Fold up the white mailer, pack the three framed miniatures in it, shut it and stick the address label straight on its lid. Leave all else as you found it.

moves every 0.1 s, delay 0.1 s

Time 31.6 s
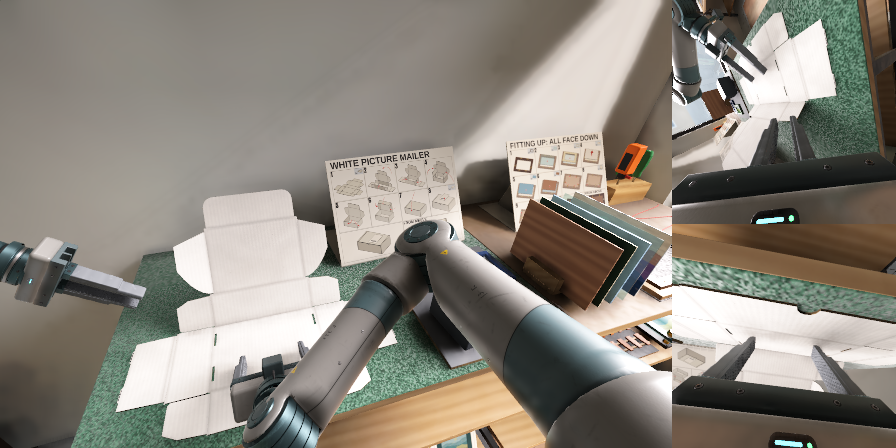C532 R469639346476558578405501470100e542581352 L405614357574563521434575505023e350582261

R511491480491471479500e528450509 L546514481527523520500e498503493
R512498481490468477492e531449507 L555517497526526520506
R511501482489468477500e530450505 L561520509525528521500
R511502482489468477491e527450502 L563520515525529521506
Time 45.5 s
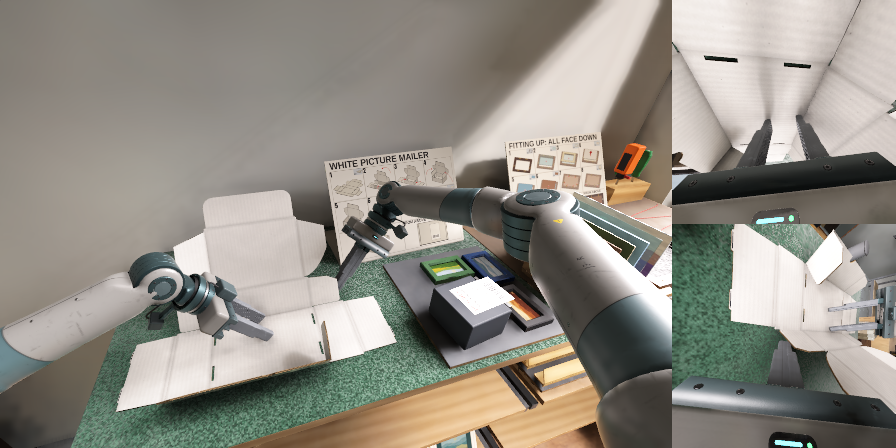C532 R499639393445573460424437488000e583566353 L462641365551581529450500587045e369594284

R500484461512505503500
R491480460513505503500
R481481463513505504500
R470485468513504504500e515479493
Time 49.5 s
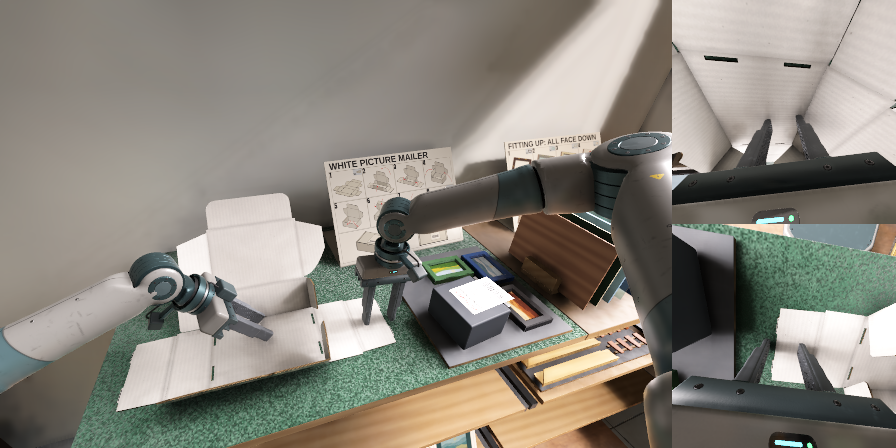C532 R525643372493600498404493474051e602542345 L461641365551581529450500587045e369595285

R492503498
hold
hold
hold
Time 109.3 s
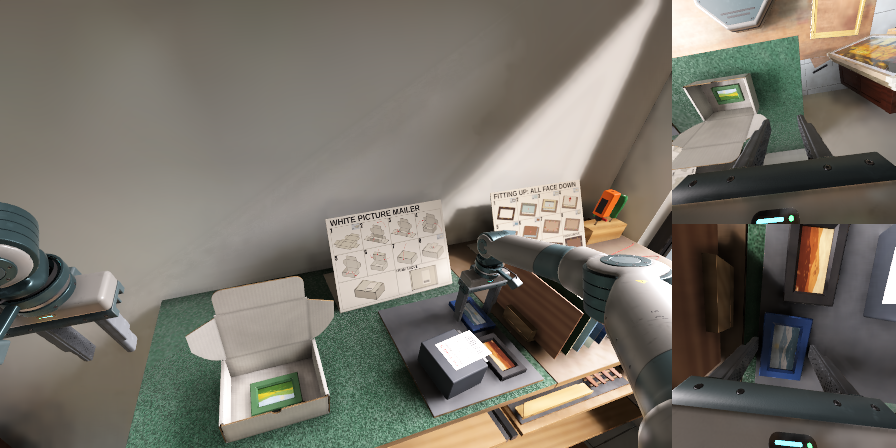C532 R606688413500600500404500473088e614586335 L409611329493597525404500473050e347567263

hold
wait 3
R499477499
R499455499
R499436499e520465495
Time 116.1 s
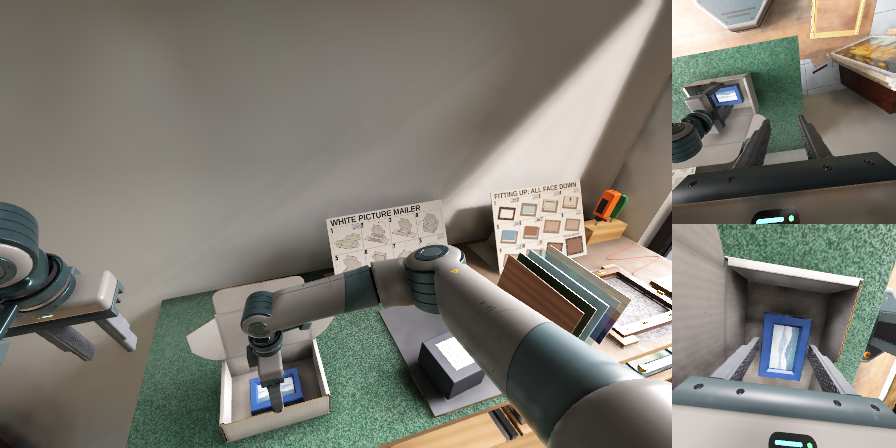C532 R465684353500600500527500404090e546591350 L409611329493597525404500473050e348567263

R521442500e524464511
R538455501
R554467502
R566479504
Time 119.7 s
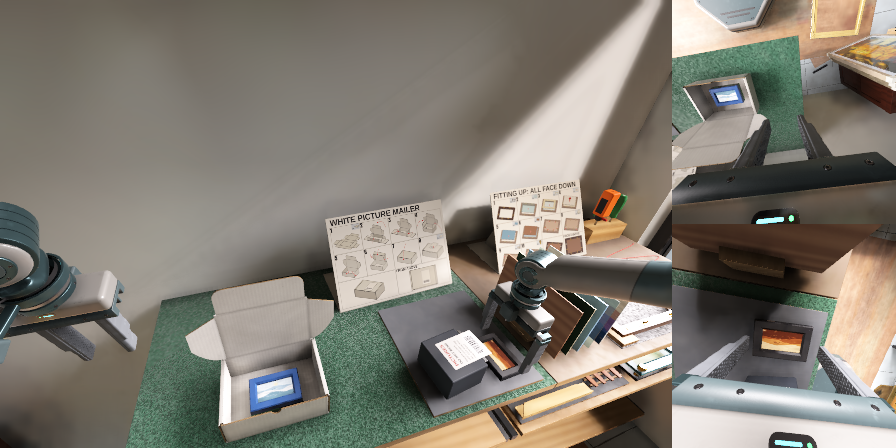C532 R611678377500600500531500405127e644569310 L409611329493597525404500473050e347567264

hold
R498499499
hold
hold
hold
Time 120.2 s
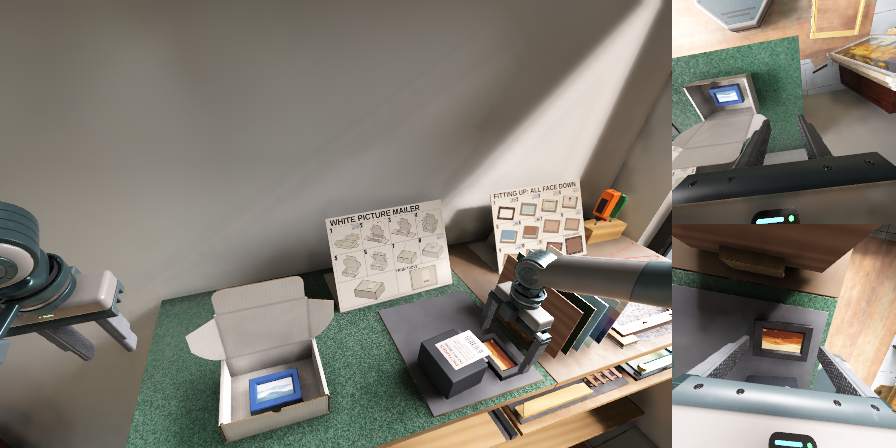C532 R610678377500600500531500405127e644569310 L409611329493597525404500473050e347567264

hold
R499509501500499500500
R498518503
R498521503
R498517501
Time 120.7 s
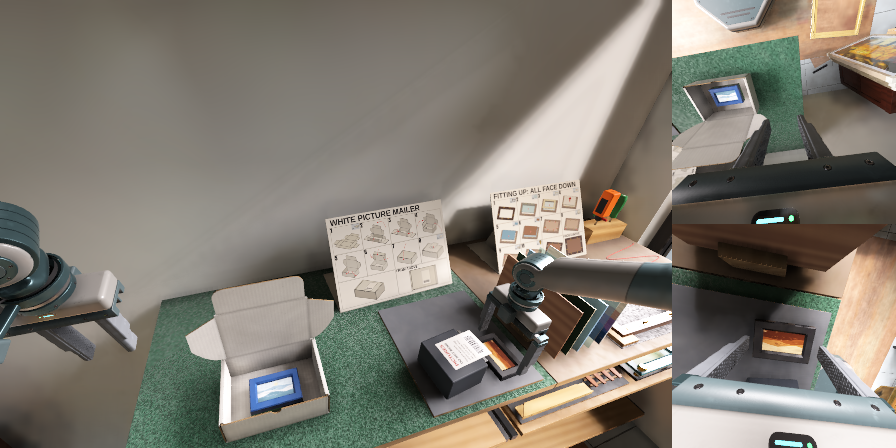C532 R610680378500600500531500405127e643570311 L409611329493597525404500473050e347567264

R499515500
R500514498
R500511498
hold
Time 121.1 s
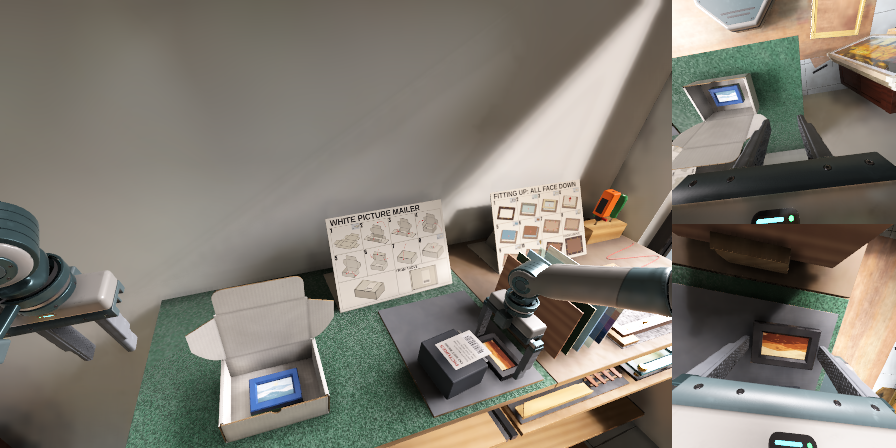C532 R610686378500600500532500405127e641573313 L409611329493597525404500473050e347567264

hold
hold
R499500499500499499483
hold
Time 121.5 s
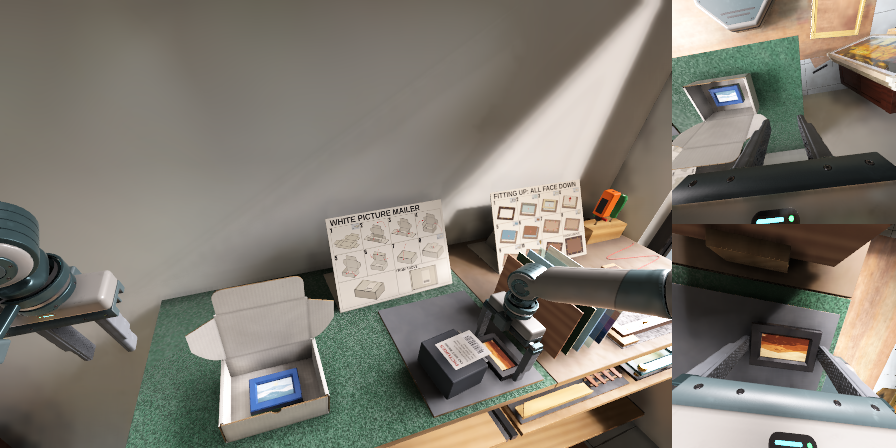C532 R610687378500600500531500405127e641574313 L409611329493597525404500473050e347567264

hold
R500499499500500500500
hold
hold
hold
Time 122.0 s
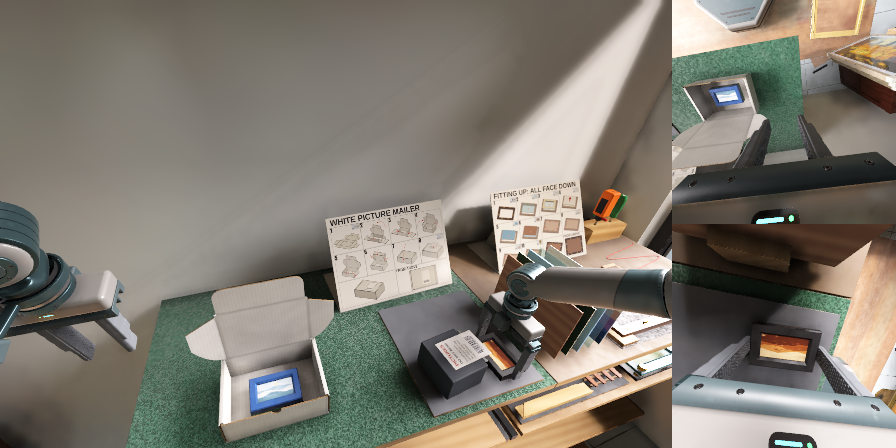C532 R610687378500600500532500405119e641574313 L409611329493597525404500473050e347567264

hold
R502477500
R505455501
R506436502
R504431500500501500500
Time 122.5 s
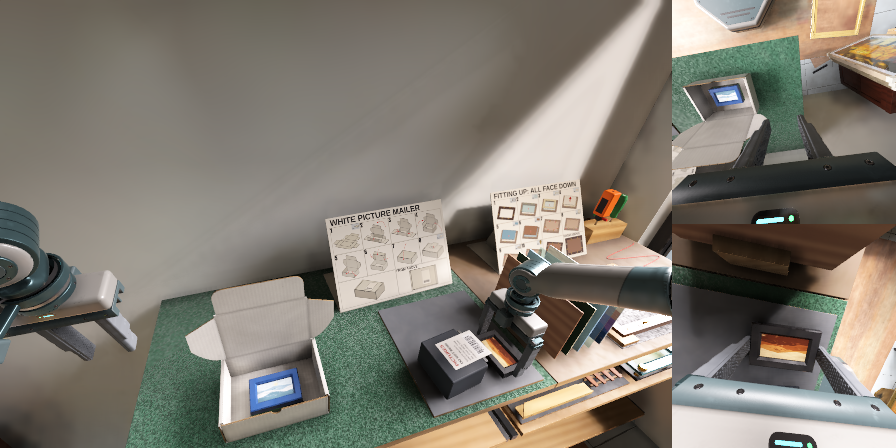C532 R611682378500600500532500405119e642572312 L409611329493597525404500473050e347567263

R495436497500503500500
R484446495500507500500e505484495
R467462492500516500500e499489503
R451478490499526500500e491493514
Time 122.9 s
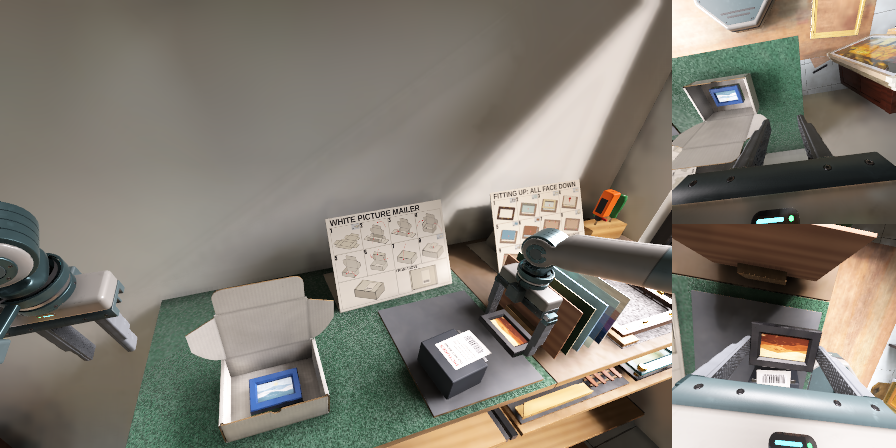C532 R610662379500600501529501404119e647565307 L409611329493597525404500473050e347567264

R439490487499533500500
R432496486500535500500
R430499484500536500500
R428500484500536501500
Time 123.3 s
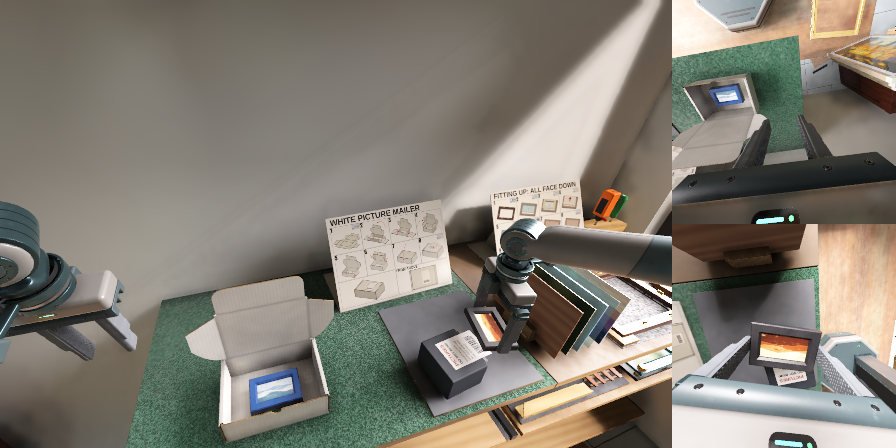C532 R593657375501600500498500400119e644564311 L409611329493597525404500473050e347567264

R428501483500537501500
R428501484500537501500e469506534
R429501484500537500500
R429500484500537500500
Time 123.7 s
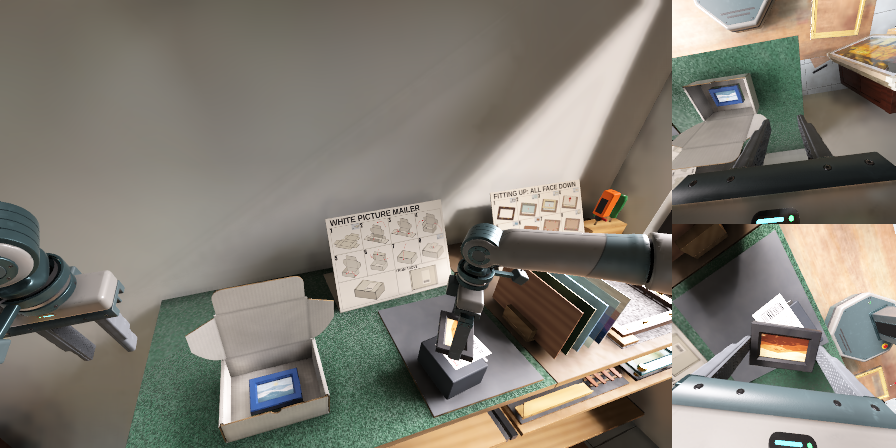C532 R571657371500600500459501409119e636566321 L409611329493597525404500473050e347567264

R429500484500537500500
R428500484500537501500
R429501484500537501500e450511535
R429501484500536501500e447509534
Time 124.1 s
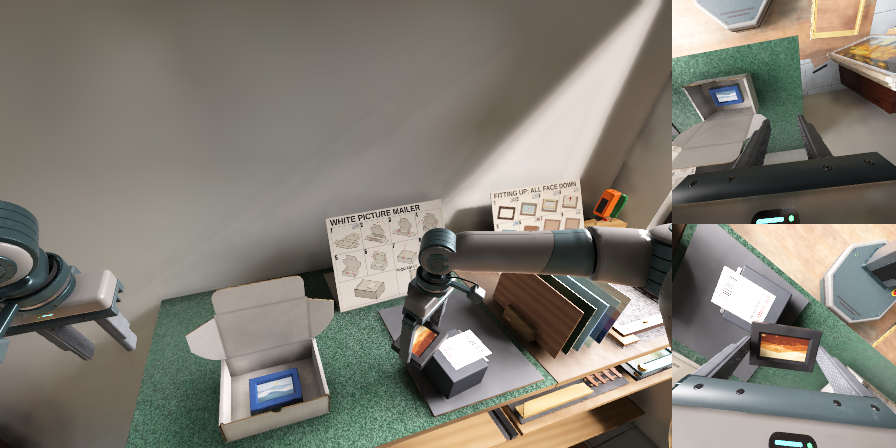C532 R548657366501600500426501433119e623569332 L409611329493597525404500473050e348567264

R429502485500533500500
R429503485500528500500
R429504486500519500500
R429505486
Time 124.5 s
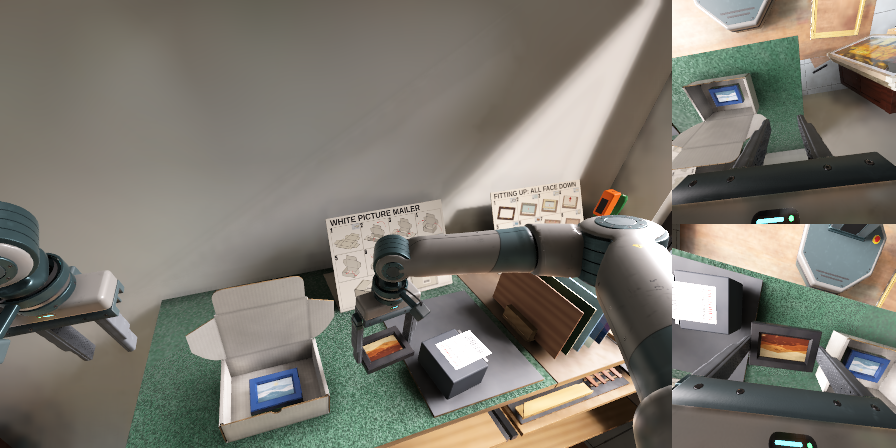C532 R525658361501600500406501465119e606572343 L409611329493597525404500473050e348567264

R429505486501504501500e435512521
R429506486e433510518
R429506486e432508515
R430507487
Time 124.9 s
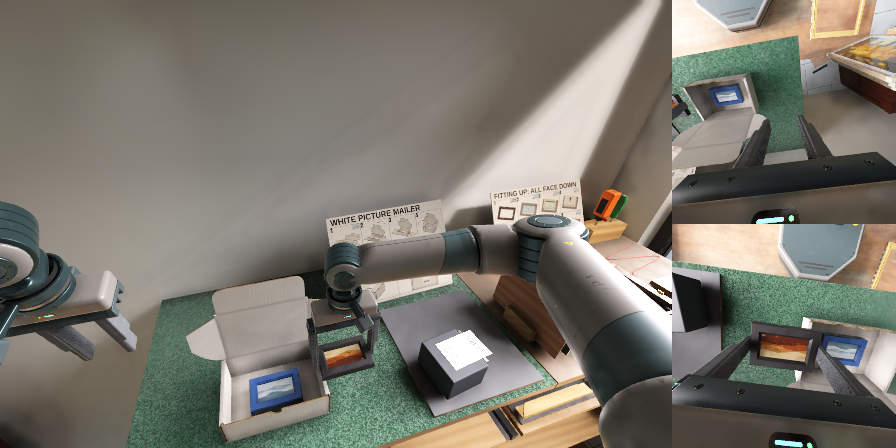C532 R503660357501600500404501473119e585576350 L409611329493597525404500473050e348567263

R432507489
R434508491
R437509493
R442509495
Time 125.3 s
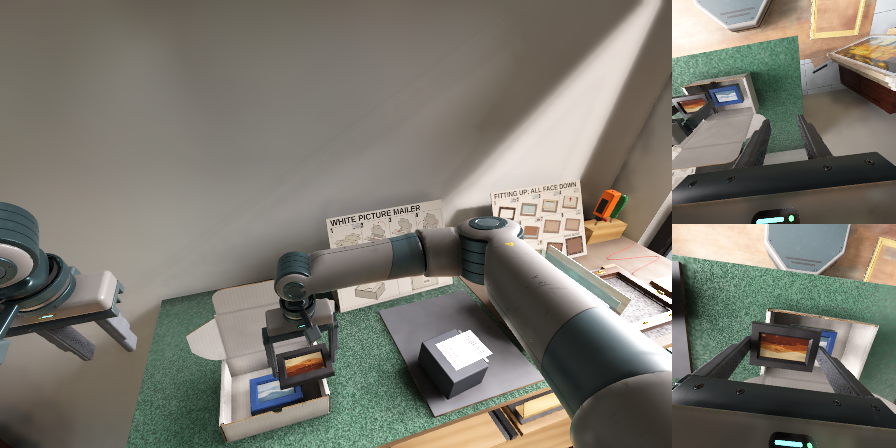C532 R483662354501600500404501473119e564579353 L409611329493597525404500473050e348567263

R459506496
hold
hold
hold
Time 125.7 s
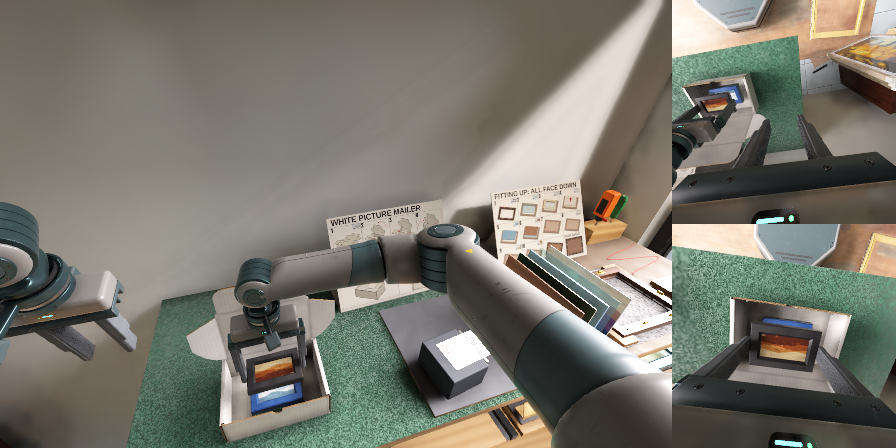C532 R466665353501600500404501473119e549582352 L409611329493597525404500473050e349567263

hold
hold
R500500499
hold
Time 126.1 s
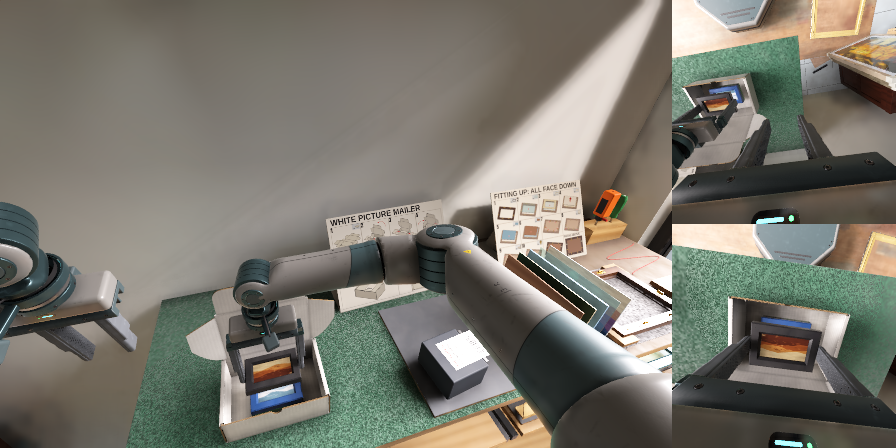C532 R465665353500600500404500473119e549583352 L409611329493597525404500473050e348567263

R501500499
R502500499
hold
hold
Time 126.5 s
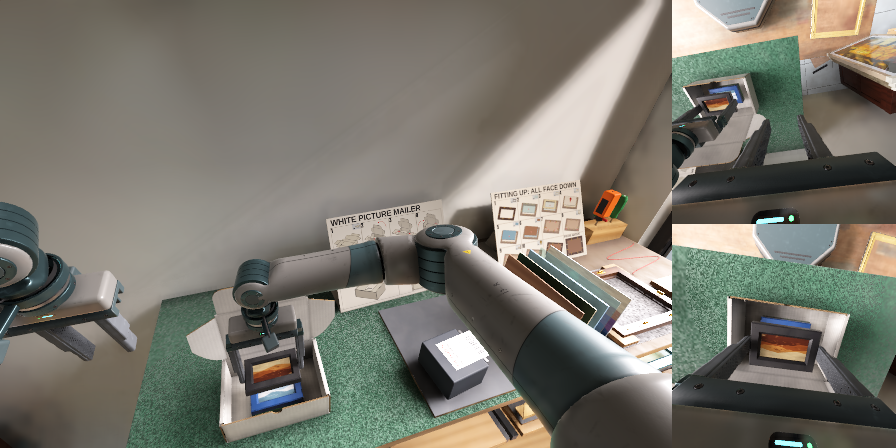C532 R465665353500600500404500473119e549583352 L409611329493597525404500473050e348567263

hold
R501515499e497507498
R501530499e496515496
R501538499e495521494
R501536499e495520494
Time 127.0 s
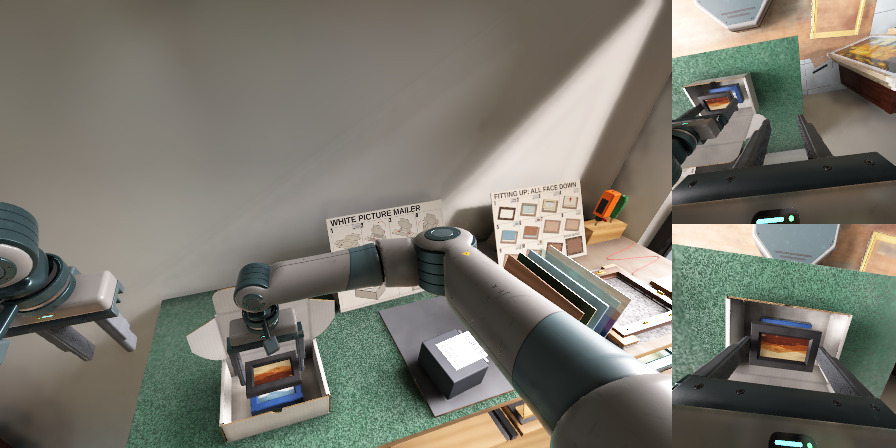C532 R465669353500600500404500473119e548584352 L409611329493597525404500473050e348567263

R502530499
R502524499
R501515499
R501508499500499500510
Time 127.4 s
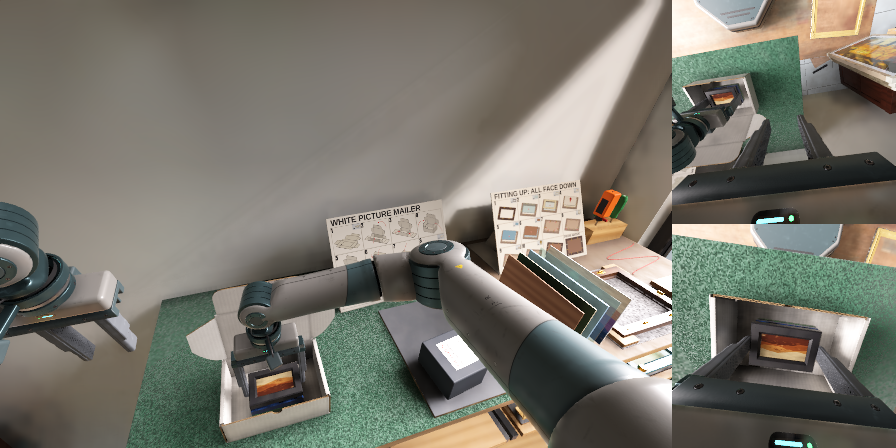C532 R465679352500600500404500473119e547590350 L409611329493597525404500473050e348567263

R501502500
hold
hold
hold
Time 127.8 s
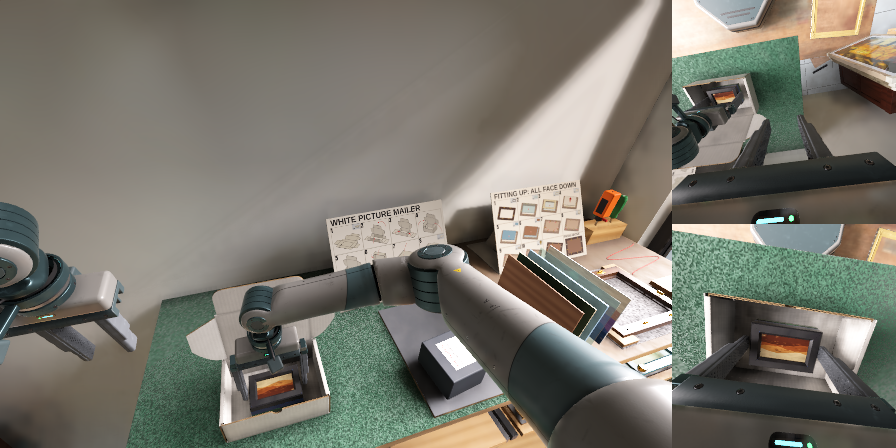C532 R465681353500600500404500473128e547591350 L409611329493597525404500473050e348567263

hold
hold
hold
R502499499
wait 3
R502478499 L504502503499507501500
R503457500500500500480 L507505508498514501500
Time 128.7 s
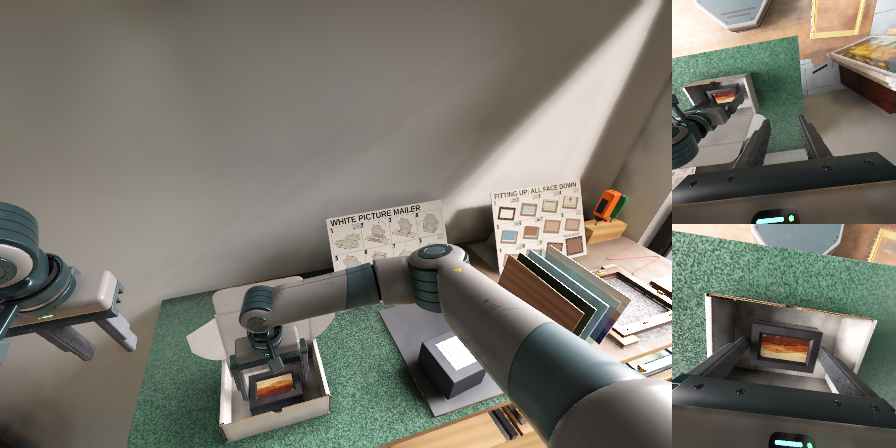C532 R465681353500600500404500473128e547591350 L409611329493597525404500473050e348567263

R509444501 L509508512496519502500
R516446501500501500460e519469509 L510508513496521502500
R526455502500500500467e526471508 L510508514496522502500
R533461503500500500471 L510508514496522502500
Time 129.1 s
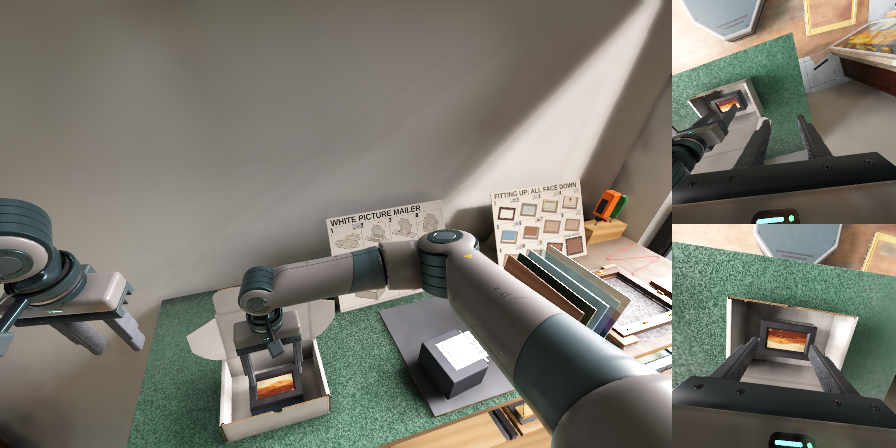C532 R467667353500600500404500473086e551584352 L411614332495597523401498490050e350568266

R539463506 L510508513497522502500
R542462509499500500494 L510508513497522502500
R545459512 L509508513497522502500
R545456515499500500494 L509509514496522502497
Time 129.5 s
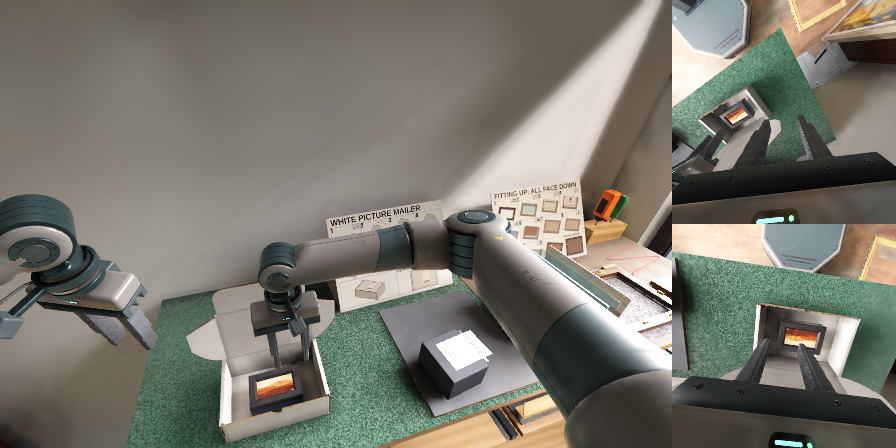C532 R478655355500600501404500473051e563575354 L414616337499598519401496514050e352569270

R542455521 L509509514496522502500
R536455528 L509508514496522502500
R525458537e517473499 L509508513497522502500
R515462544500499499500 L509508513497522502500
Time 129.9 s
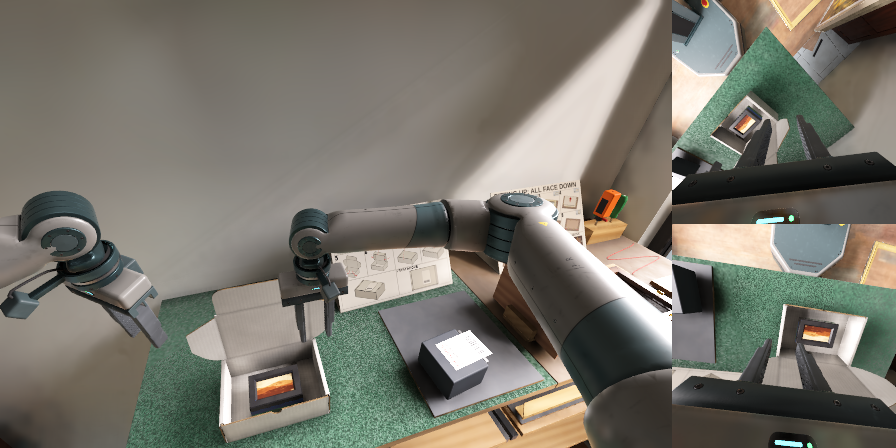C532 R491641361500600500404500473045e576567353 L416619342501599515408495538047e355570275

R506470544500493499500 L508509513497522502500
R500478538500484500500 L508509513496522502500
R498487527500471500500 L508508513496522502500
R498495517501460500500 L509508513496522502500e515499518
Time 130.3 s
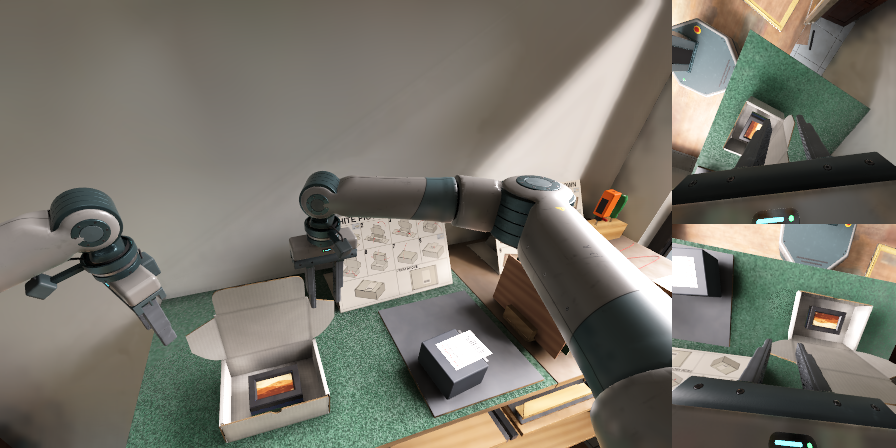C532 R495630375500600499406500466045e577560353 L419622346502599510420495560047e359570280

R499500509501453500500 L509508513497522502500e515497518
R499502504501450500500 L509508513497522502500e516499518
R500503503500449500500 L509509513497521502500e517502518
R499503503500448500500 L509508514497521502497e518500519
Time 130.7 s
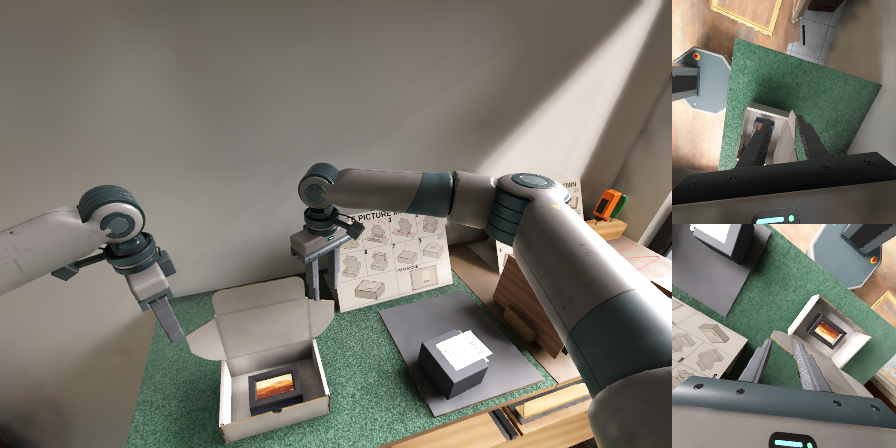C532 R494629379500600500431500427045e575560354 L421625350502600505437497578047e363570285

R499503503500448500500 L509510515497520502497e519501519
R499503503500448500500 L508510517497518502500
R500503503500449500500 L507511519498513501500
R500503503500451500500e495499501 L506511520
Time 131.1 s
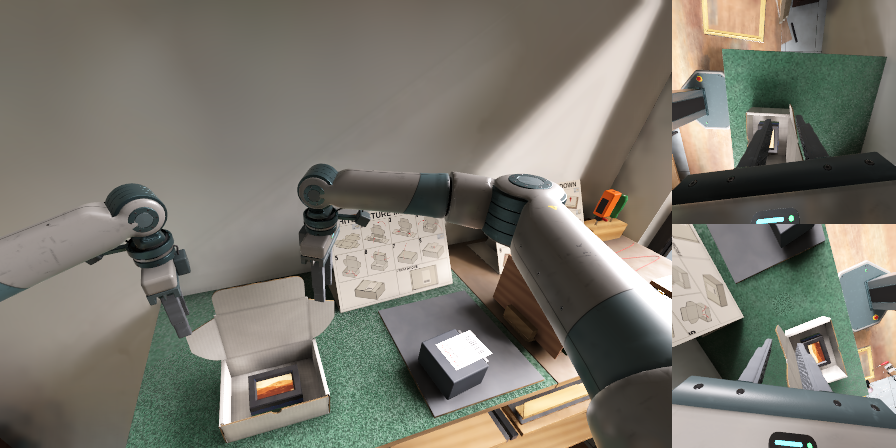C532 R494630380500600500475500403045e574560354 L424628355501600501454499589044e369570291

R500502502500464500500 L504509516
hold
hold
hold
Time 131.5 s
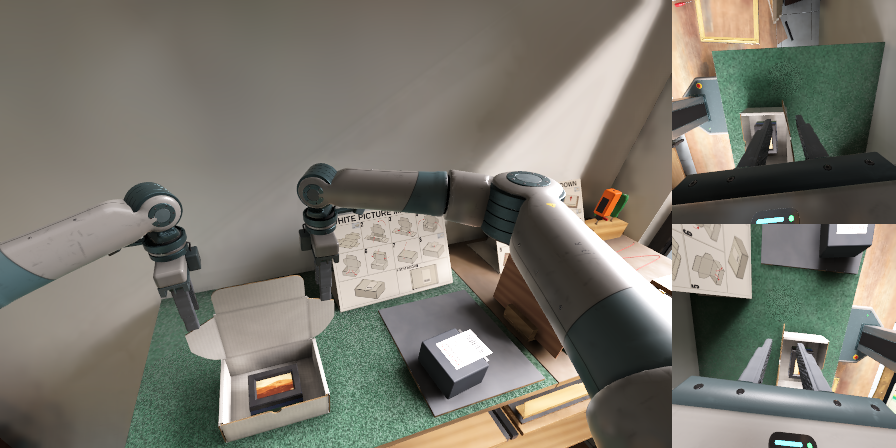C532 R493630382500600500525499403045e574559354 L426630361500600499462501593044e373571294

hold
hold
R501509498501497500494 L501509498500500500495
R501518498501495500487 L501518498500500500488
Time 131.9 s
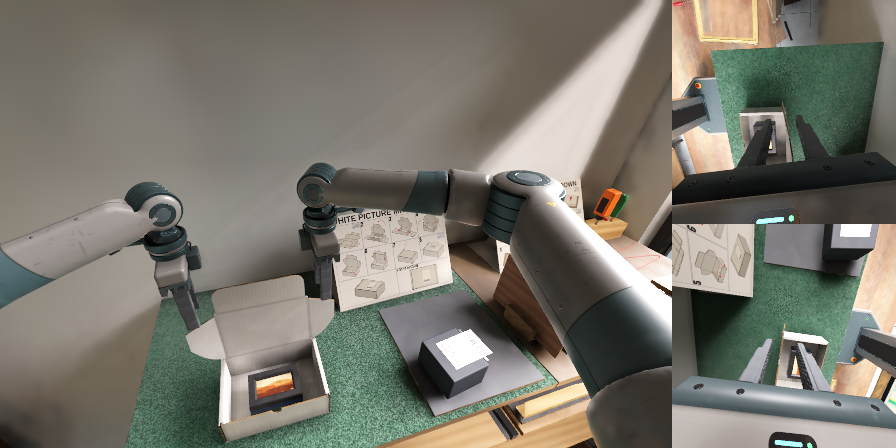C532 R493630382500600500527500404045e574559354 L426630361500600500462500593044e373571295

R501526498 L501526497
R501528499500497500493 L501528498500500500493
R500529499 L501529499
R500527499500500500488 L500527499500500500488
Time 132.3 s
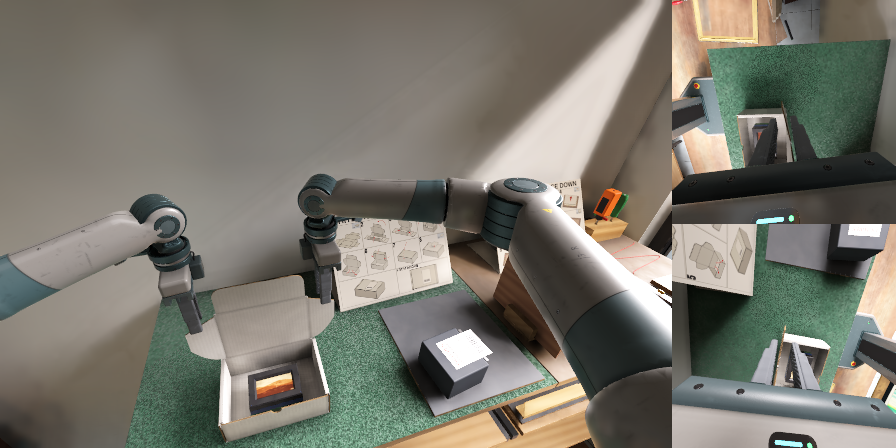C532 R494637382501600500531500405025e574563354 L426637361500600500462500593025e374574294

R500519499 L500520499
R500511498500500500487 L500510499501500500487
L501504498
R500502498500503500500 L501502497500498500500
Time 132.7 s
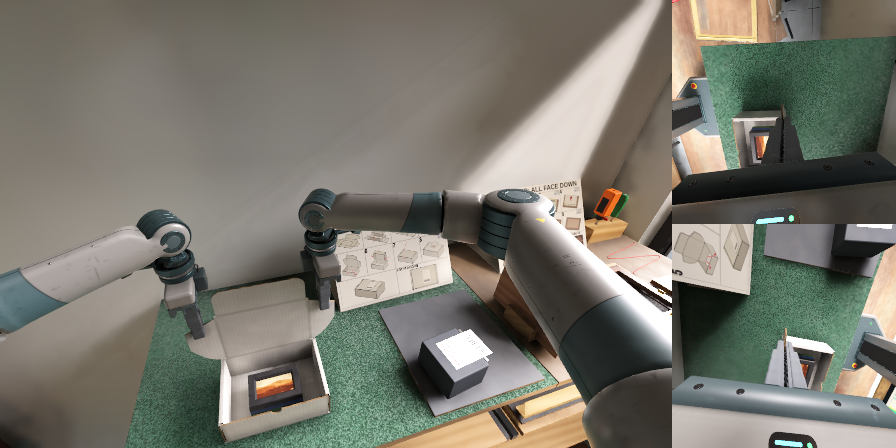C532 R494643382501600500531500405002e573567353 L426644361500600500462500593002e374578294

R501502494500516500500 L503502494500486500500e501501500
R502502490500531500500 L505502491500472500500e500504498
R501502486500543500500 L508502489500461500500e500505498
R499502484500549500500 L510502488500456500500e501509498
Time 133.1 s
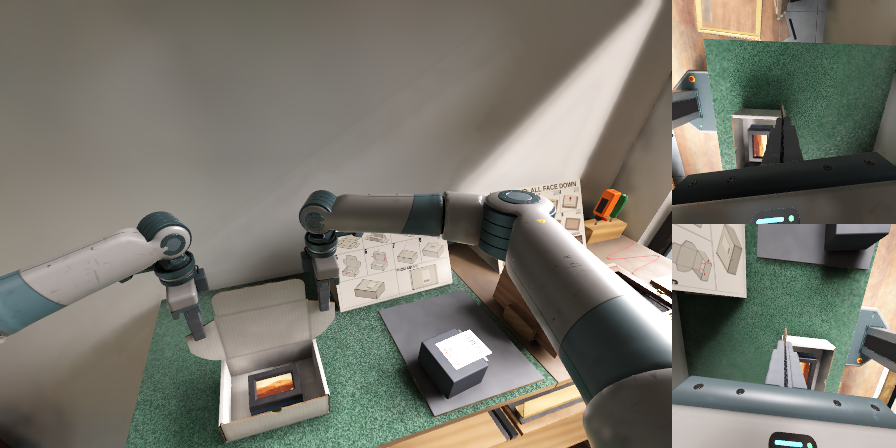C532 R494644381501600500519500402002e574567354 L426644360500600500451500587002e374579293

R497502484500552500500 L512502489500454499500e503509500
R495502484500553500500 L513502490500453499500e504509501
R493502485500553500500 L514502492499453499500
R491502486500553500500 L514502493499453499500
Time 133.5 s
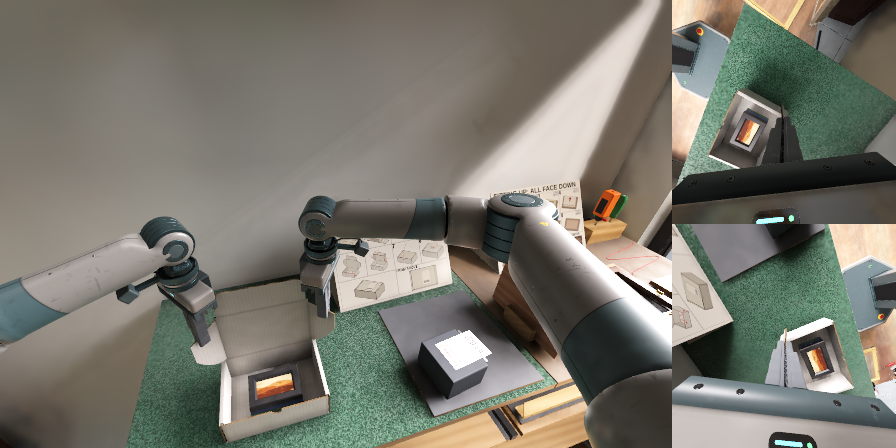C532 R494644377500600500473501404002e575568354 L429645358499600501419499559002e374581293

R489502488500552500500 L515502495499453500500
R488502490500552500500 L515502497500453500500
R487502492500552500500e488505501 L515502499500453500500
R487503493501550501500 L514503499501455500500
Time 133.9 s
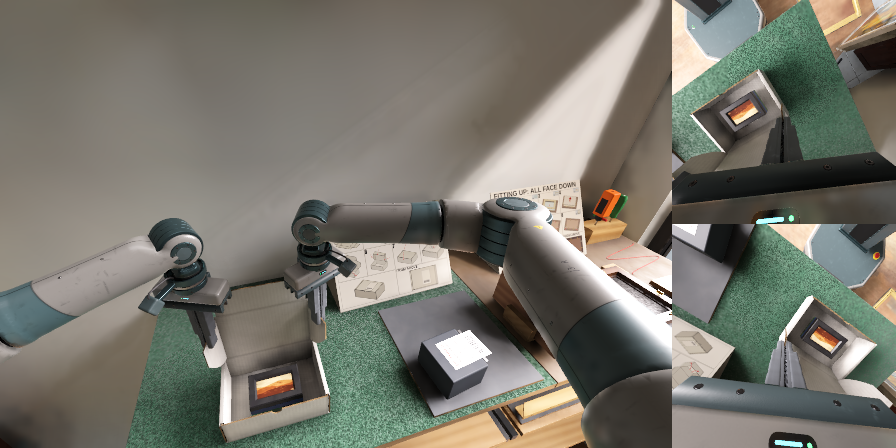C532 R490644372500600500421500439002e573570354 L434645356500600500400500505002e376584294

R493506489508537503500 L512506493508467501500
R500509484516522506500 L509509485516481503500
R506513480523509507500 L507513478522492505500
R508515477525504507500 L506515475524497507500
